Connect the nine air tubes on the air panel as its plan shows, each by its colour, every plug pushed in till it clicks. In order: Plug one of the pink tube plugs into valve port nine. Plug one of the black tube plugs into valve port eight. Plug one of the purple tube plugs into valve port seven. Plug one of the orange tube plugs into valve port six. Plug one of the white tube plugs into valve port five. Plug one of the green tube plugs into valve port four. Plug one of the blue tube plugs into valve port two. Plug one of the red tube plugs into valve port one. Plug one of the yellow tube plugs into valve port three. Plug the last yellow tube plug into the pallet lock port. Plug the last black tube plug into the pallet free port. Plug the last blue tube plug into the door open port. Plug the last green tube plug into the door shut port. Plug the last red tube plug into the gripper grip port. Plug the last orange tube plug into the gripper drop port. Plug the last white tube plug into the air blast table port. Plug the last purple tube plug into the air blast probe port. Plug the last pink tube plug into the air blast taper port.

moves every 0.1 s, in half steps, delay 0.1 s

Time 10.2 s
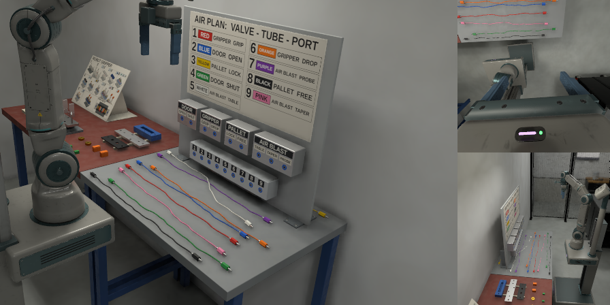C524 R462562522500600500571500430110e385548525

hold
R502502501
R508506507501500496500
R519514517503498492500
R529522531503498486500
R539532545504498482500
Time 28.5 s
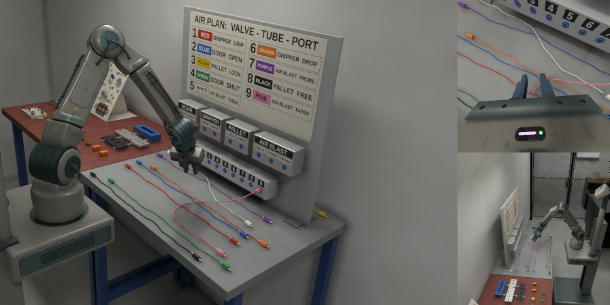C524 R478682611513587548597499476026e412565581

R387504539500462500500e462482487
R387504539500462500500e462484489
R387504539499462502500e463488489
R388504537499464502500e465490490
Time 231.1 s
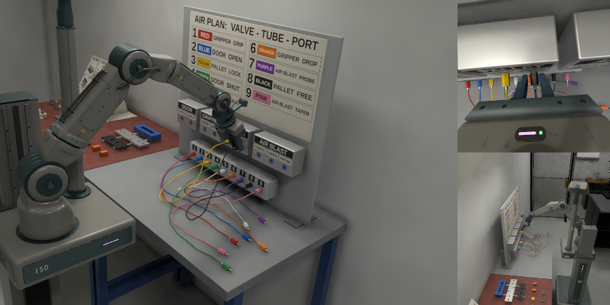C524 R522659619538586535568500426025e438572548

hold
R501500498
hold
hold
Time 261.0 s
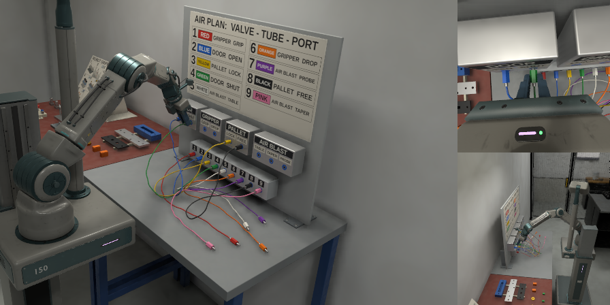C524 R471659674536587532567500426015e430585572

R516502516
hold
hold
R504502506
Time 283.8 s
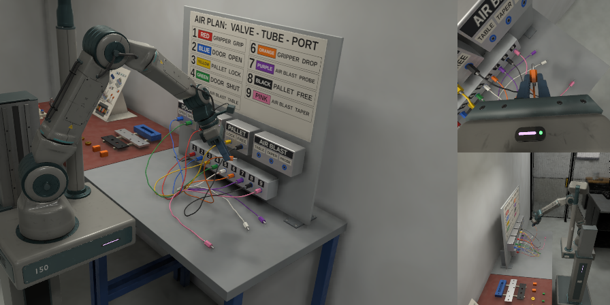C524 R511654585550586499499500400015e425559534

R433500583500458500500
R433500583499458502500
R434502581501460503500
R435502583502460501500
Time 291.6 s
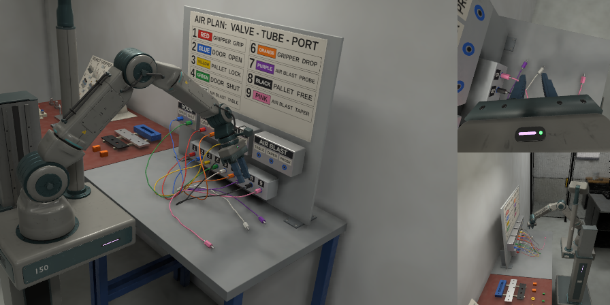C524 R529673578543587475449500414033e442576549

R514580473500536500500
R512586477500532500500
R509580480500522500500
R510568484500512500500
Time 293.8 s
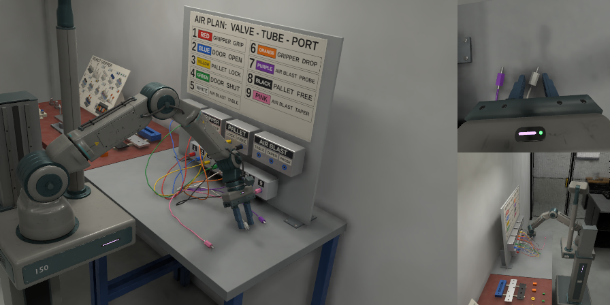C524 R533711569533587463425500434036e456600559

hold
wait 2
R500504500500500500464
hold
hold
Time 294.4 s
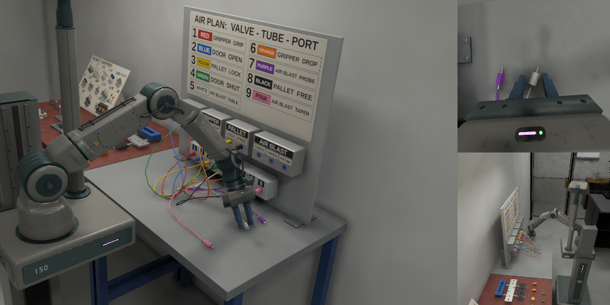C524 R533711569533587463425500434023e456600559

hold
hold
hold
R497488503
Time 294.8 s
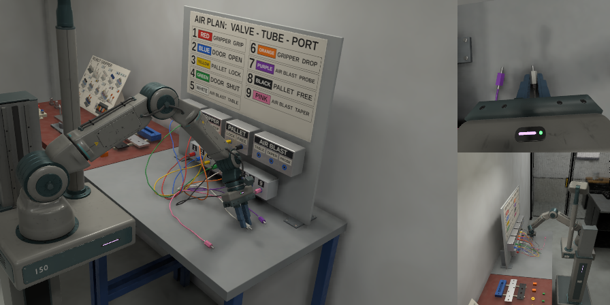C524 R533711569533586462425500434015e456600559

R491468507500498500500
R487440514500492500500
R483426519500484500500
R485430518500474500500
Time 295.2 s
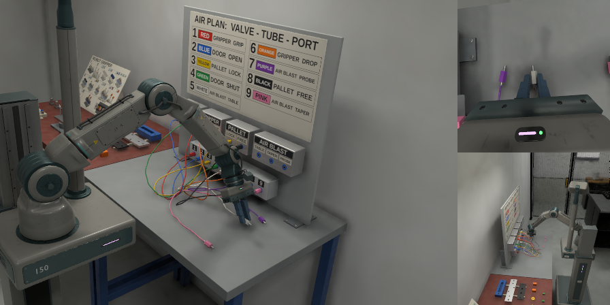C524 R531705571534586463427500432015e454596559

R490442516500466500500
R493450514500462500500
R493452514500462500500
R490454516500462500500
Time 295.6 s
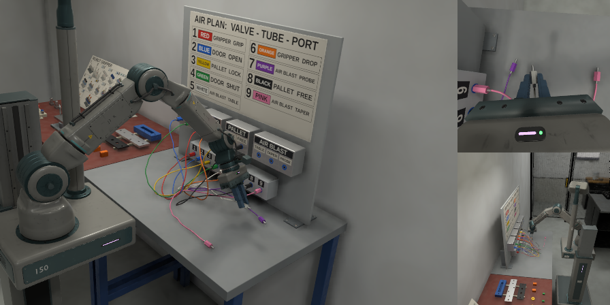C524 R529693575542586472443500418015e448585555

R491454514499462502500
R490454516499460502500
R491454514500460500500
R488454515500460500500
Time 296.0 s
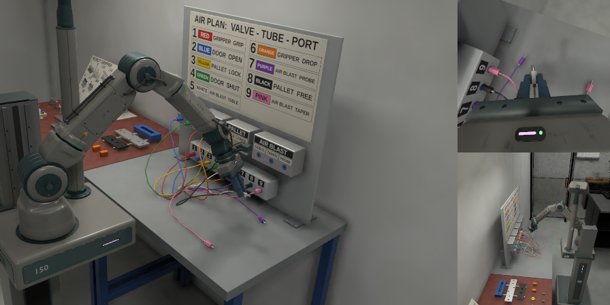C524 R528683578547587483467500405015e443576548

R489454513500462500500
R488454515500462500500
R487454512500462500500
R487452512500460500500
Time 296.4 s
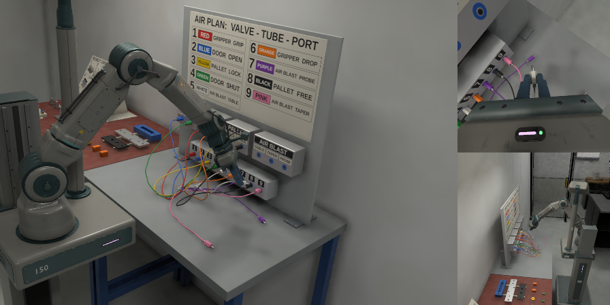C524 R525674581550586497494500400015e439569540

R485454512499460502500
R485454512499460502500
R485454512502462501500
R486456510502462501500
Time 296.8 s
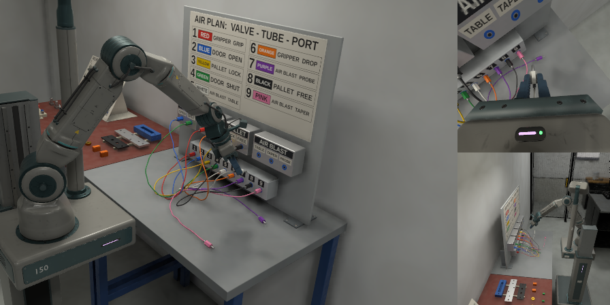C524 R523664583549586510522499402015e437565530

R490460511499462502500
R503474522499460502500
R519490532500460500500
R531504538500464500500
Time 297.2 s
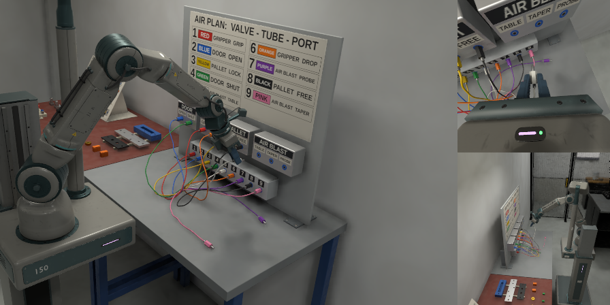C524 R521656586544587523547500412015e437563521

R536512538500468500500
R537514538500478500500
R538512537500486500500
R529506533
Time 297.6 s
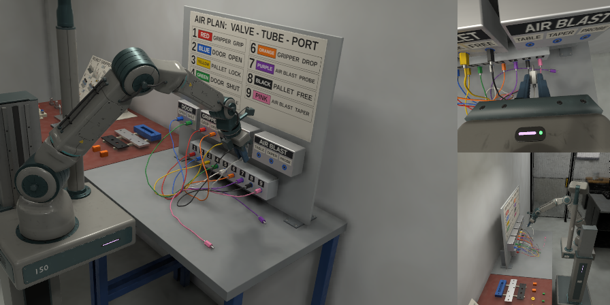C524 R528658593538587532565500424015e448571518

R520502522e523522508
R511498510
hold
R500500500
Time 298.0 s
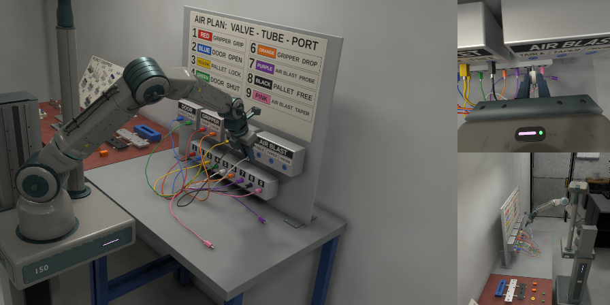C524 R533659598537587533567500426015e454576520

hold
hold
R504500501
R507498505500498500500
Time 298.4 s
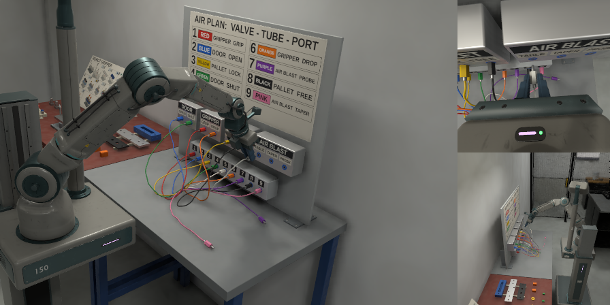C524 R533659598537587533567500426015e454576520

R508498507
R509498510
R506498508
R504500506
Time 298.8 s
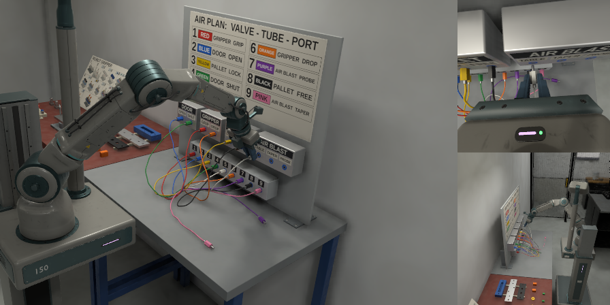C524 R535659600537587534568500426015e455577520

R506498502
R506500502
hold
hold
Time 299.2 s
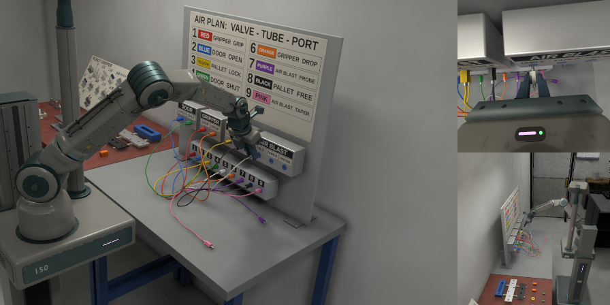C524 R535659600536587533568500426015e456578521

R503500503
R505500504
R508500507
R511500510
R514500513
R517500517
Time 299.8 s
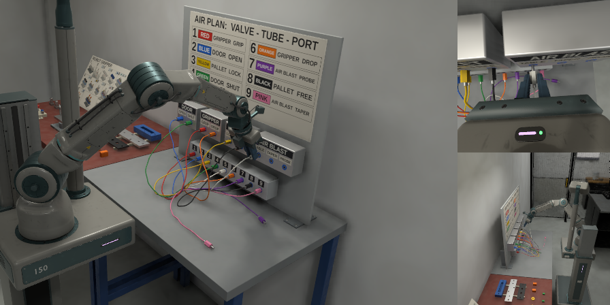C524 R535658600536588533568500426015e456579522

R521500518
R524500521
R527502524
R505504504500500500500
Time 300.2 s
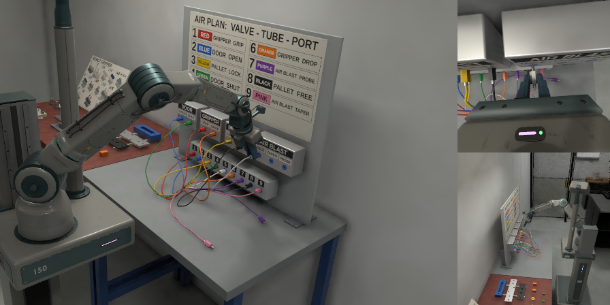C524 R535658600534589532568500427015e457580522

R505506504
hold
hold
hold
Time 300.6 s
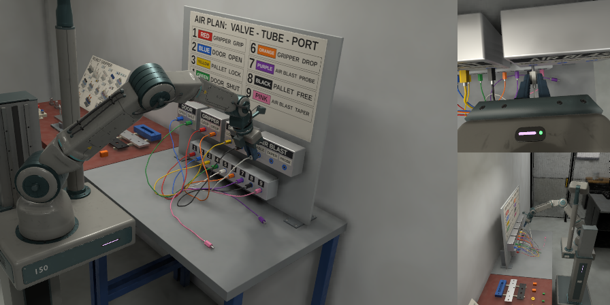C524 R535659600534589531568500427015e457580522

R505502504
R503500503
R499500497503500497500
R492498493506502494500
R488498487
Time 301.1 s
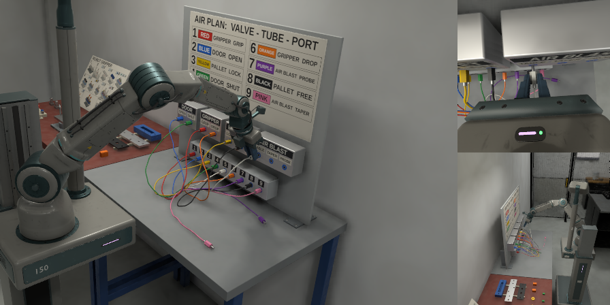C524 R535659600535588532568500427015e457579522

R486496487503502497500
hold
hold
hold
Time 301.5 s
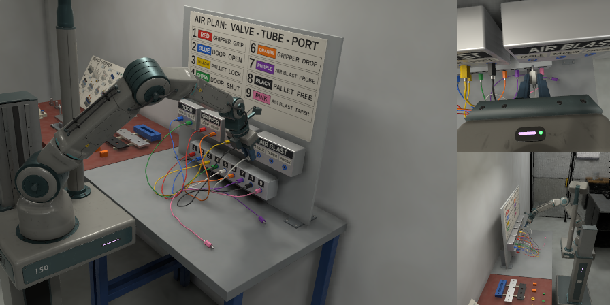C524 R533658599537586534567500426015e454576520

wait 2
R502500501
R505498504
R506498506
R506498508
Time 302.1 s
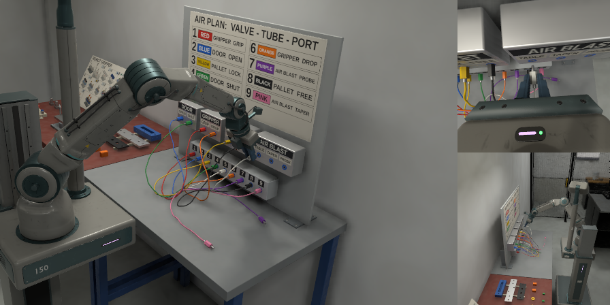C524 R534658599537587534567500426015e454576520

R506500506
R505500504
R505500504
R503498503
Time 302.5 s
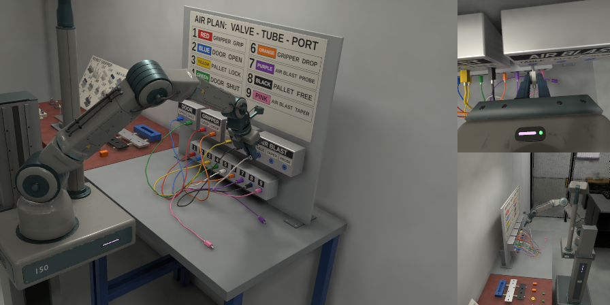C524 R535658600537587534567500426015e455578521

R501498503498498499500
R500500500
R500500500500500500500
hold
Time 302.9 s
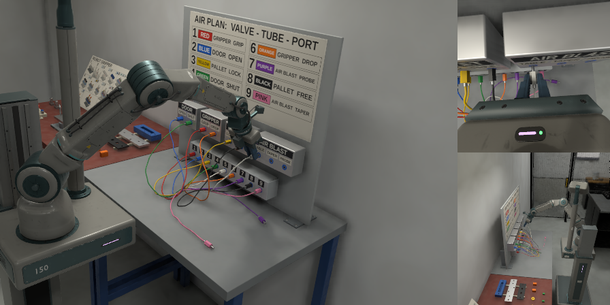C524 R536658601537587533568499426015e455578521

hold
R502500501
R503500503
R506500506
R507500509
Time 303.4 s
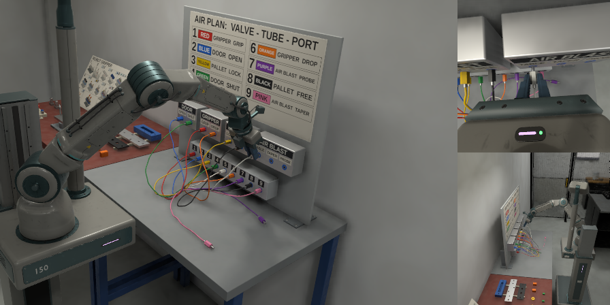C524 R536658601537587533567500426015e456578522

R509502512
R509502512
R509502512
R510502514
